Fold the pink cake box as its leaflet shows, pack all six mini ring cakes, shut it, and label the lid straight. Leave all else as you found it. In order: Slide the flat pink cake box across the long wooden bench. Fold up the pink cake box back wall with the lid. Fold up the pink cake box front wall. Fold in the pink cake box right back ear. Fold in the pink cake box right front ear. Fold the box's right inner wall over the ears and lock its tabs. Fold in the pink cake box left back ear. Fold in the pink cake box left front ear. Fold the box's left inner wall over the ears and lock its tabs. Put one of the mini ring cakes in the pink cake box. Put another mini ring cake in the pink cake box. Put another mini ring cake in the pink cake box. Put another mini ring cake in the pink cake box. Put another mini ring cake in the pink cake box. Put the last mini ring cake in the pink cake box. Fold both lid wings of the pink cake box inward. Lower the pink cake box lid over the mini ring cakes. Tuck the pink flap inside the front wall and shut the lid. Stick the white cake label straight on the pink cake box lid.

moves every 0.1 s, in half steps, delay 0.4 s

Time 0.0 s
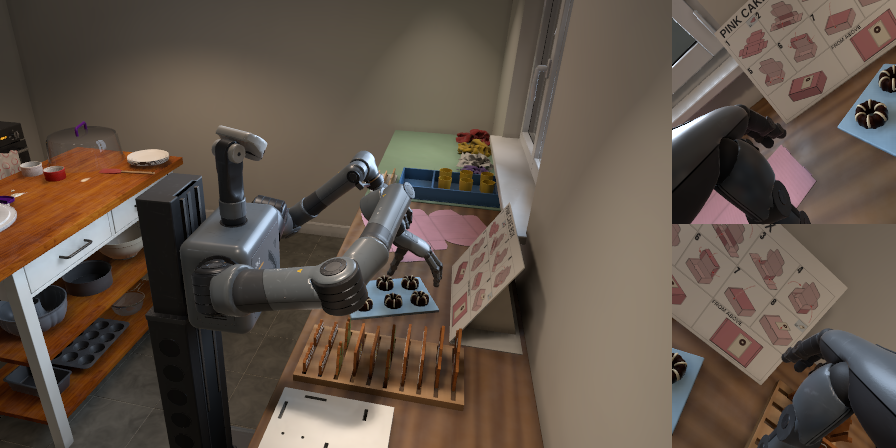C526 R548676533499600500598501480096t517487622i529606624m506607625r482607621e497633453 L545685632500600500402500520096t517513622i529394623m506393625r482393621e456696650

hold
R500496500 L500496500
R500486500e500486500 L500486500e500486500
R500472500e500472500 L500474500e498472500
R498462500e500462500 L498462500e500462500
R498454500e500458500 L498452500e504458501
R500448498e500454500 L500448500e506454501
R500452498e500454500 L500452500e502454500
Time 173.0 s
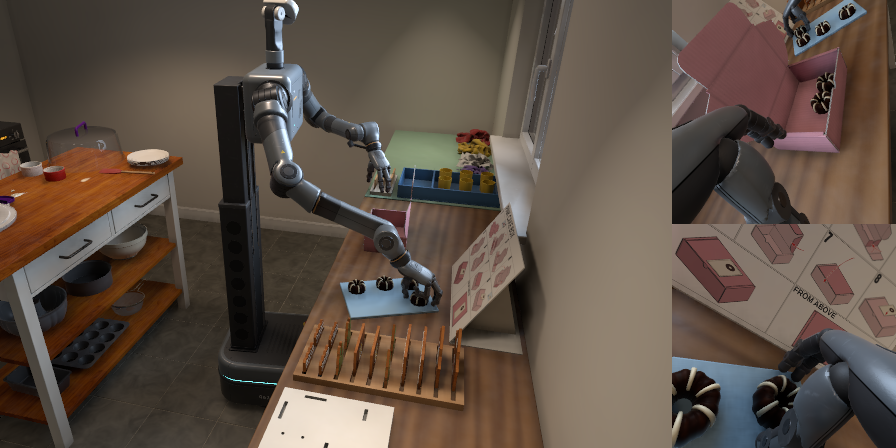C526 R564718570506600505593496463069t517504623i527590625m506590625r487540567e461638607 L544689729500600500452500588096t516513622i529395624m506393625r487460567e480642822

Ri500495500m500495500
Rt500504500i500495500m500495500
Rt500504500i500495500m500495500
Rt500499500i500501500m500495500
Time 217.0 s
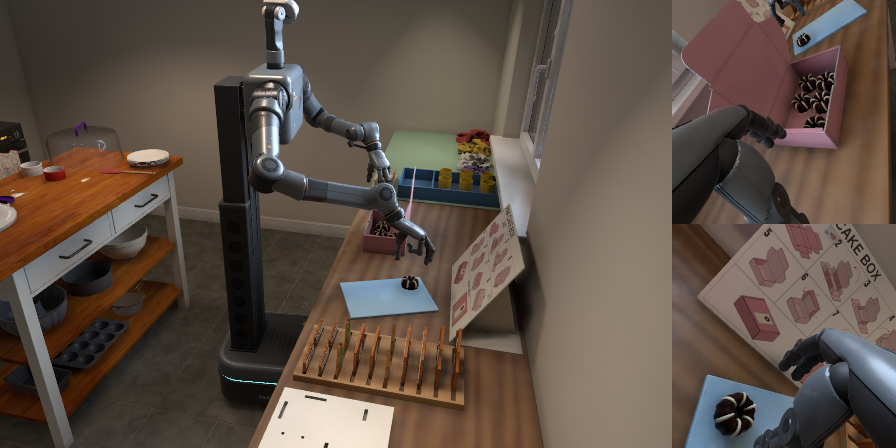C526 R559696591500599486596496472074t517501624i528591625m506592625r487540567e447632600 L544689729500600500452500588096t516513622i529395624m506393625r487460567e480642822

hold
hold
hold
hold
hold
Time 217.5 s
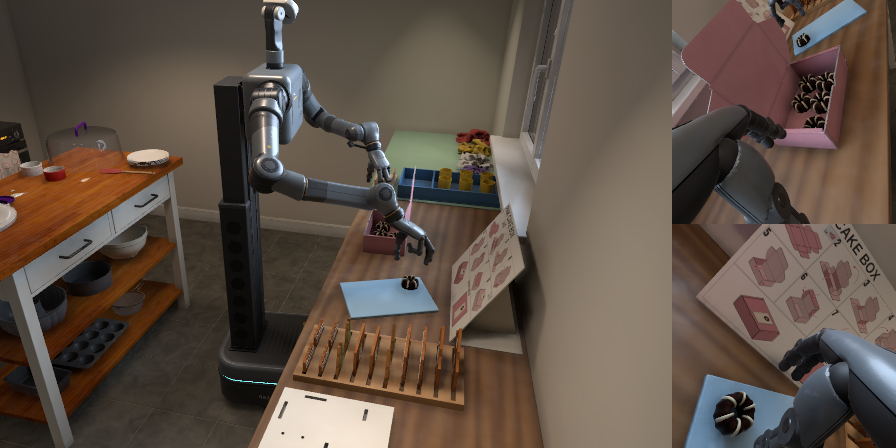C526 R559696591500599486596496473074t517501624i528591625m506592625r487540567e447632600 L544689729500600500453500588096t516513622i529395624m506393625r487460567e480642822

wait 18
R502536502
R505572507t500502500i500498500m500498500
R505578507t500503500r500500499
R503566505500500500500t500502500r500501500
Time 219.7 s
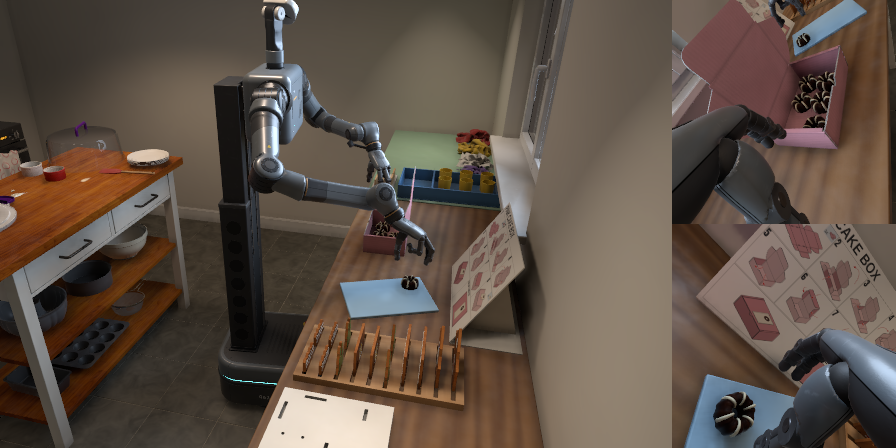C526 R559696591500599486596496473074t517501624i528591625m506592625r487540567e447632600 L544689729500600500453500588096t516513622i529395624m506393625r487460567e480642822

R500558502t500503500i500498500m500498500r500500499
R500548502t500501500i500500501m500499500r500500501
R500526502i500501500m500501500
R500508500t500499500i500501500m500501500
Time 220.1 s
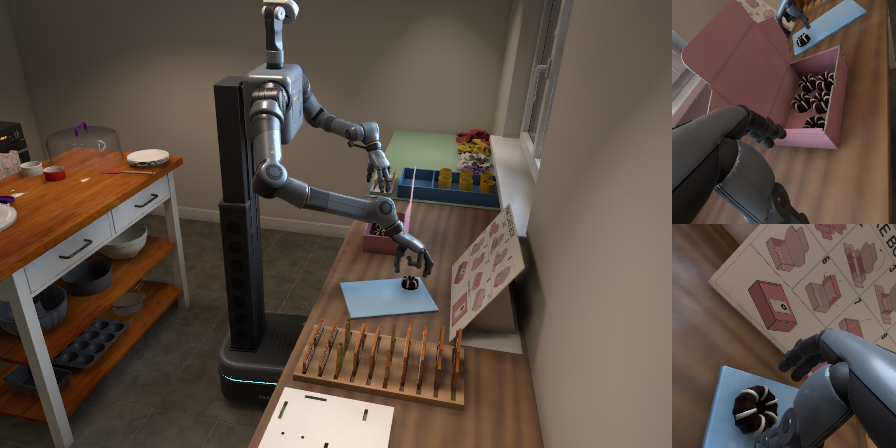C526 R559711592499599486596497473070t517503624i527590625m506590625r487540566e449639606 L544689729500600500452500588096t516513622i529395624m506393625r487460567e480642822

hold
Rt500502500i500498500m500497500
Rt500504500i500495500m500495500
hold
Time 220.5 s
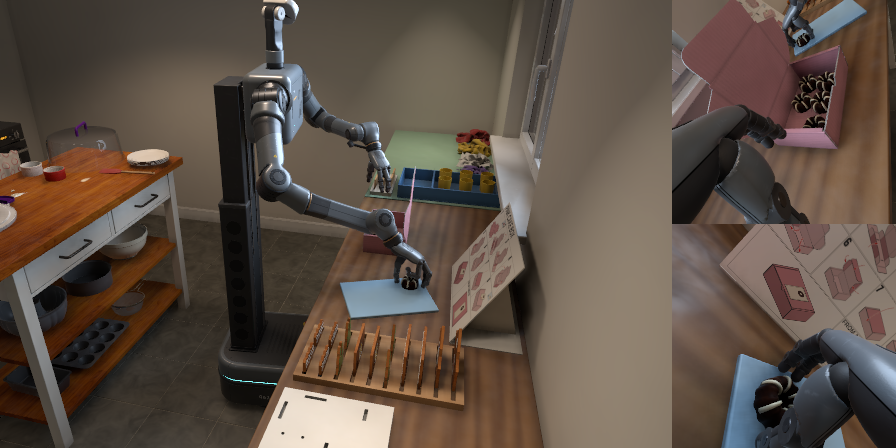C526 R559718593500599486596496473069t517504624i528590625m506590625r487540567e451642609 L544689729500600500452500588096t516513622i529395624m506393625r487460567e480642822

Rt500504500i500495500m500495500
Rt500504500i500495500m500495500
Rt500504500i500495500m500495500
Rt500504500i500495500m500495500
Rt500504500i500495500m500495500
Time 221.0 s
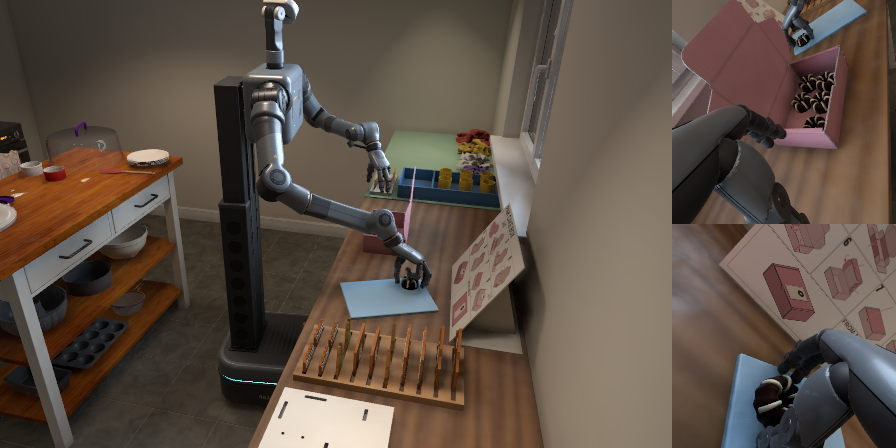C526 R559718593500599486596496473062t517507624i527586625m506586625r487540567e451642609 L544689729500600500453500588096t516513622i529395624m506393625r487460567e480642822

Rt500504500i500495500m500495500
Rt500499500i500499500m500495500
Rt500501500m500499500
Rt500506500i500498500m500499500r500500498
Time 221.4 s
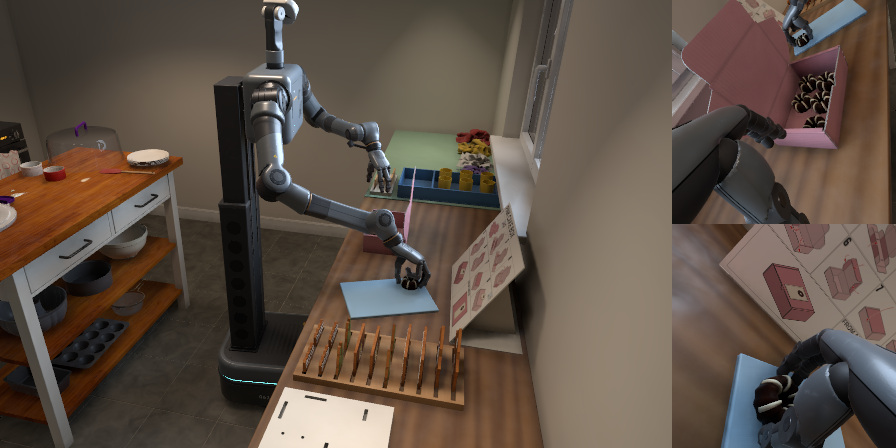C526 R559718593500599486596496473053t517511624i527581625m506580625r487540567e451642609 L544689729500600500453500588096t516513622i529395624m506393625r487460567e480642822

Rm500499499r500500497
Rt500507499i500497499m500498499
R500496500i500496499m500497499r500500497
R500476500r500500497
R500454500t501505500r500500497
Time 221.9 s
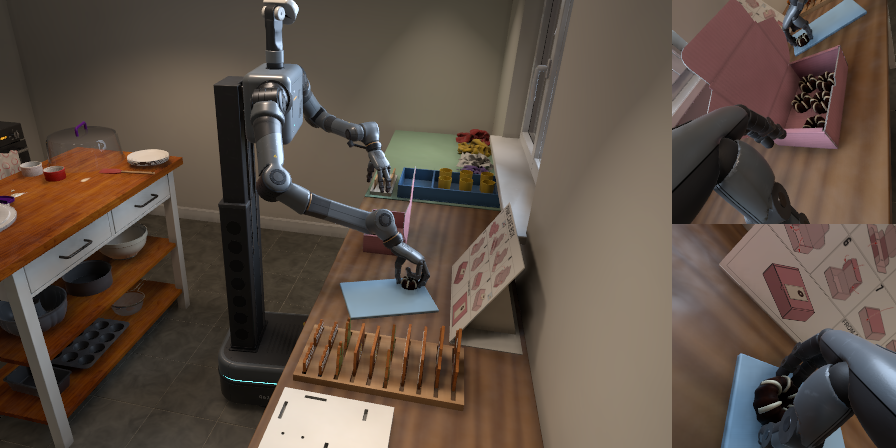C526 R559718593500599486596496473049t517512624i526578625m506577625r487540566e451642609 L544689729500600500453500588096t516513622i529395624m506393625r487460567e480642822

R500444502i500497500r500500497e491470476
R500448502
R500468500
Rt500506500i500496500m500497500r500501499
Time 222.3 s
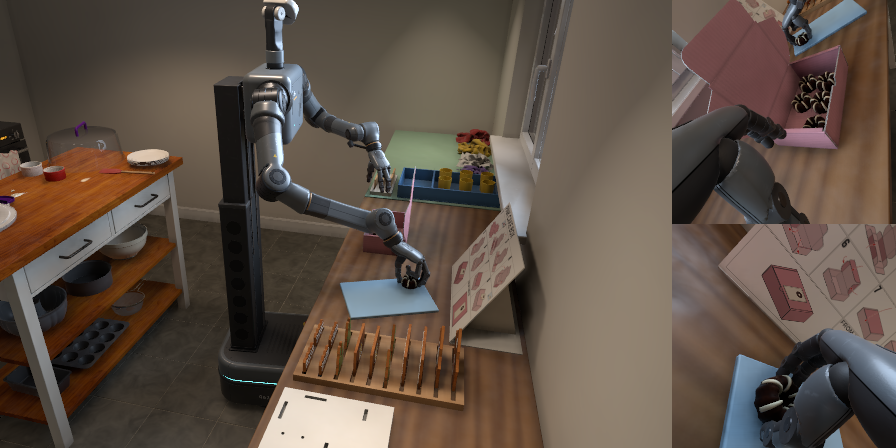C526 R560714593500599486596496473047t517513623i526577624m506576624r487540562e450640607 L544689729500600500453500588096t516513622i529395624m506393625r487460567e480642822

hold
hold
hold
hold
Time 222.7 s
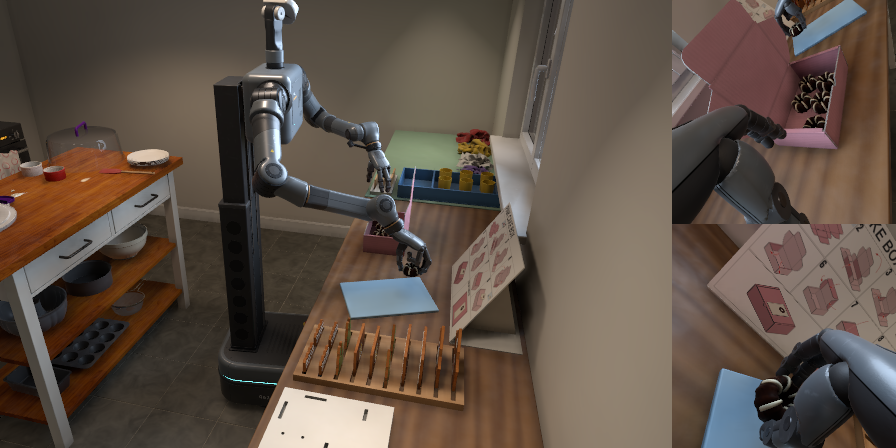C526 R559706593500599486596496473046t517514624i526577624m506576624r487540560e449636604 L544689729500600500453500588096t516513622i529395624m506393625r487460567e480642822

hold
hold
hold
hold
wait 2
